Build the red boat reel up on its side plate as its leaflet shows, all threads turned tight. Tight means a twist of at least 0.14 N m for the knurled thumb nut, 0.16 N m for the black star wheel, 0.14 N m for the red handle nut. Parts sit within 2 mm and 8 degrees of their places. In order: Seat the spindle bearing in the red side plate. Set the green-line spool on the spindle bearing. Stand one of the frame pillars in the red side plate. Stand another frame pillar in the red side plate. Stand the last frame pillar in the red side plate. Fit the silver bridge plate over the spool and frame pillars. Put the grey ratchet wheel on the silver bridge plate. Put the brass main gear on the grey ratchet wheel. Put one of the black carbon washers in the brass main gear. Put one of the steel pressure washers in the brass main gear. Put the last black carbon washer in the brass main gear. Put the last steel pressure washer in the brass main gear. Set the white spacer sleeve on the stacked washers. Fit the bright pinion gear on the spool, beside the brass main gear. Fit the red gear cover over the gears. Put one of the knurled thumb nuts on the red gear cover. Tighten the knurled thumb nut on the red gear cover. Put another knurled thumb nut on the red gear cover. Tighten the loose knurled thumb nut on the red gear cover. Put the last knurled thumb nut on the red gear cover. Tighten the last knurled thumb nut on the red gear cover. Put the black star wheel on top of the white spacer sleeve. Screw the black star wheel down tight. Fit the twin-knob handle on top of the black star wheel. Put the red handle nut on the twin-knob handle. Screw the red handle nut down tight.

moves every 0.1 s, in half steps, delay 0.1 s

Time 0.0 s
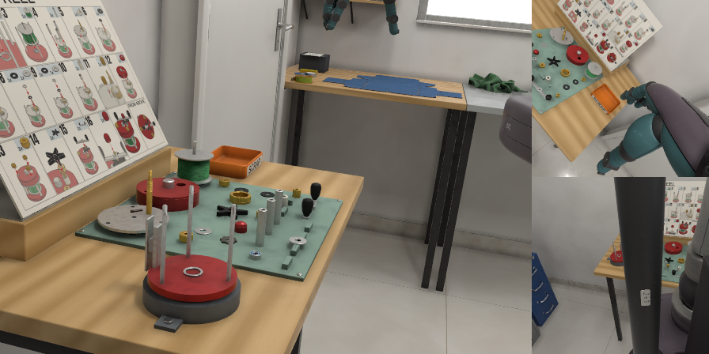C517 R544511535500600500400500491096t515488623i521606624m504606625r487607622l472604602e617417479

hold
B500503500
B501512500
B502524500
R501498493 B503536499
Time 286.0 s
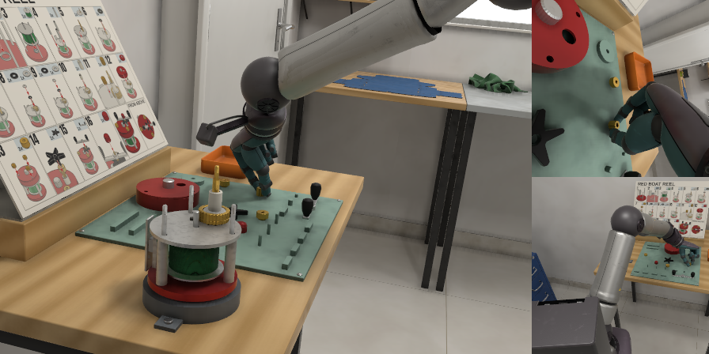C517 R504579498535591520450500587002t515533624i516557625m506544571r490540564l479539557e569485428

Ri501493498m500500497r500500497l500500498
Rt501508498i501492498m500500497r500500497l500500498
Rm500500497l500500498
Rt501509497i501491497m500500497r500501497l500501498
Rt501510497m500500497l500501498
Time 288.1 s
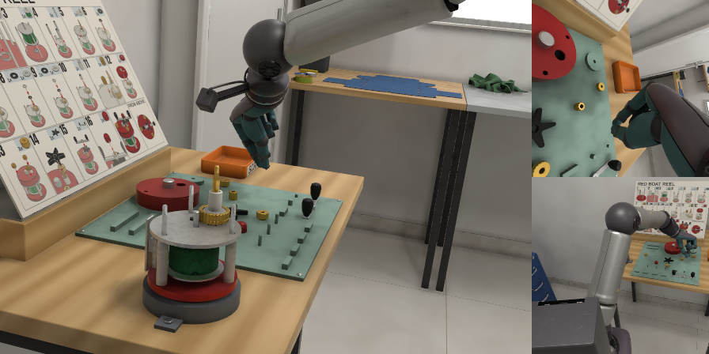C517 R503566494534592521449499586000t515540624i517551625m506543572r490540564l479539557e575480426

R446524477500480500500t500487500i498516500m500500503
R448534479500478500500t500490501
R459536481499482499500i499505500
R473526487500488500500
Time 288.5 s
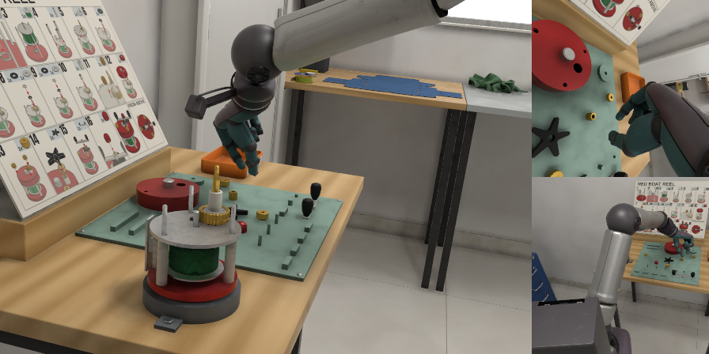C517 R496569491533591524442500581011t515528624i515565625m506543574r490540566l478539559e571483426

hold
hold
hold
hold
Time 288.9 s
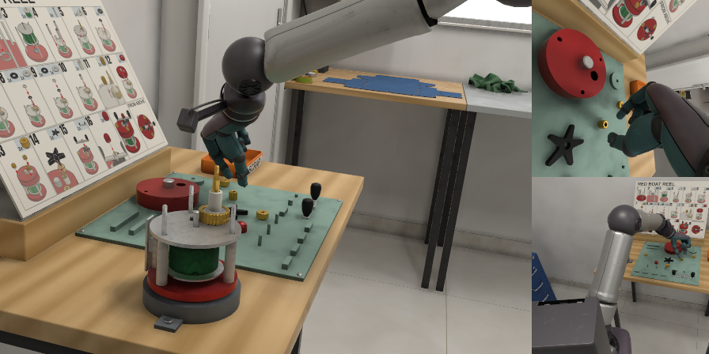C517 R492572489532591525438500578013t515527625i515566625m507543575r490540566l478539559e569485426

R501516499
R501530499
R501538499
R501534499
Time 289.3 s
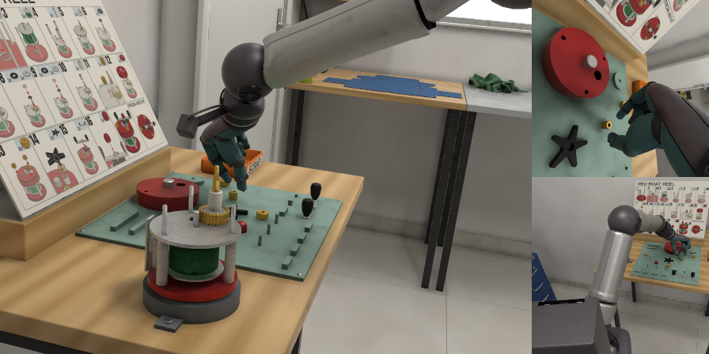C517 R492575489531591525437500578013t515527625i515566625m507543575r490540566l478539559e569485426

R503524500
hold
hold
Rt500507499i500496500
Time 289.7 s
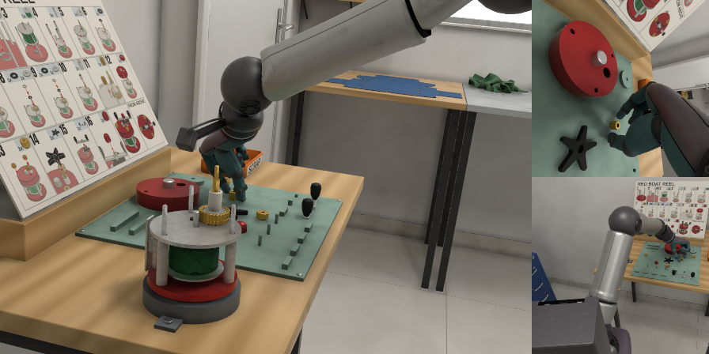C517 R492579489531591525437500578013t515527625i515566625m507543575r490540566l478539559e567487426

hold
Rt500506500i500495500
Rt500503500i501495500
Rt500503500i501495500
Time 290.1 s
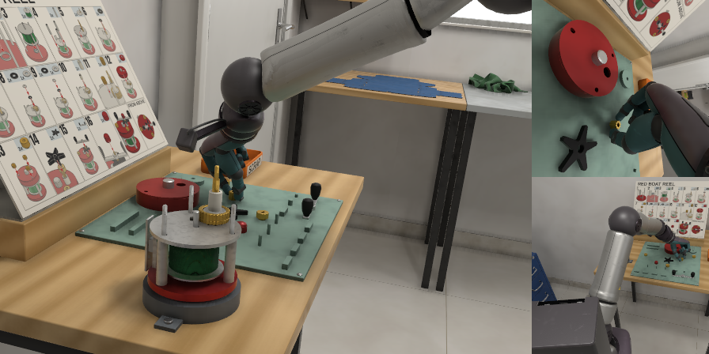C517 R492579489531591525437500578005t515533624i515562625m507543575r490540566l478539559e567487426

Rt500504500i501495500
Rt500503499i500497499m500500499
Rt501507498i501494498m500500498r500500498l501500499
Rt501511496i501490496m500500497r500500497l501500497
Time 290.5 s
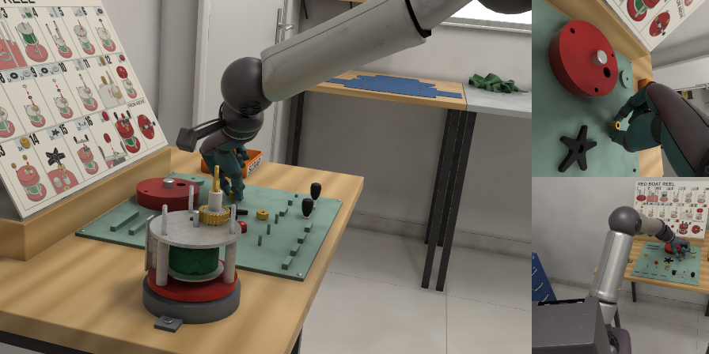C517 R492579489531591525438500578003t515534625i516560626m507543574r490540566l478539559e567487426

Rm500500497
Rt501511496i501489496m500500497r500500497
Rm500500497r500500497l501500498
Rt502511497m500500497l501501498
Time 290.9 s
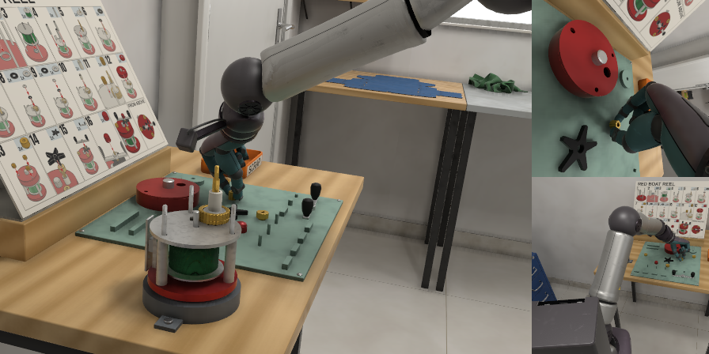C517 R492579489531591525438500578001t515535624i516559625m507544571r490540563l479539556e567487426

Ri502490497m500500497r500500497l500501498
Rm500500497l500500498
Rm500500497r500501497l500500498
hold
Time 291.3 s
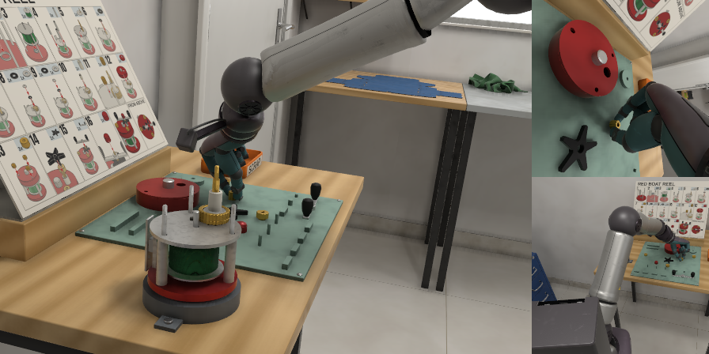C517 R492579489531591525438500578001t515535624i516559625m507544567r490540560l479540554e567487426

Rm500500497r500501498l500501498
hold
R501496499
R501482496m500501498r500501499l500501499
R500464489
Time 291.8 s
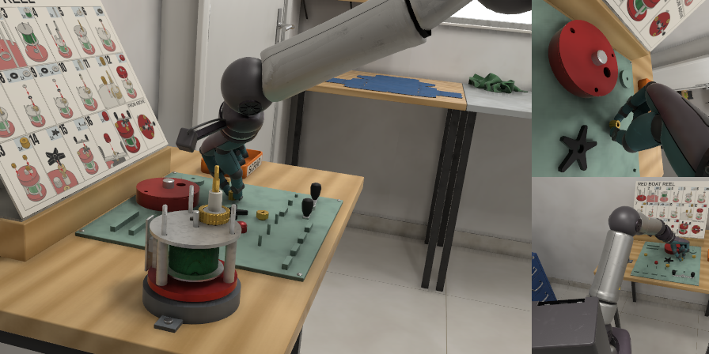C517 R492579489532591525438500578001t515536624i516559625m507544564r490541557l478541551e567487426

R499444470
R496428448500498500500r499501499
R496418422e531466469
R495412404
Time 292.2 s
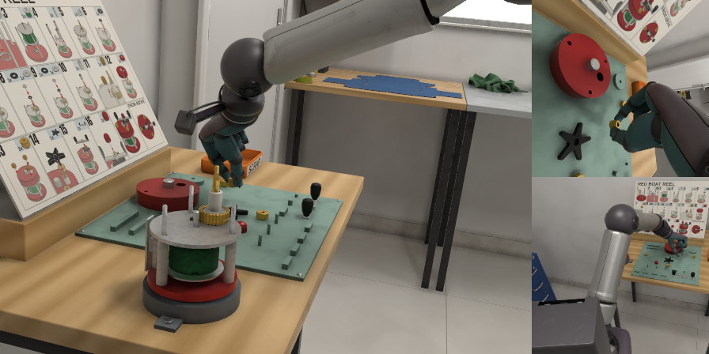C517 R492570485531591526437500578001t515536624i516559625m507545562r490542556l478542551e569484424

R495410392
R493410385499498499500
R492412381
R492416378499498499500
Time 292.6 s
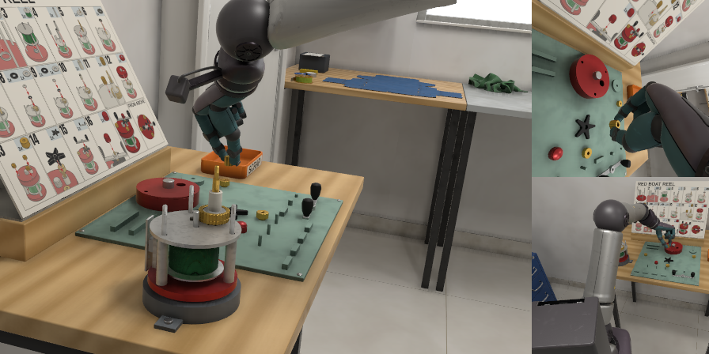C517 R490557469531591526436500577001t515536624i516559625m507545562r490542556l478542551e575478418

R493418377500498500500
R493420377500498500500
R495422376
R493424374500498500500t503510497r500501500
